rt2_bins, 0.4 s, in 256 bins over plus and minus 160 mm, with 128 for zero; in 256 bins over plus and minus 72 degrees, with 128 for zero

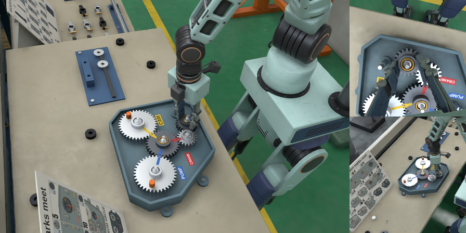R 301 -30 75, -10 -5 -99, -45 89 0, 39. Base. Camera 605 551 828, -27 -60 -75, -94 34 7

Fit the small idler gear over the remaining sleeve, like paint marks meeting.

0 128 128 127 128 128 128 155 128 128 128
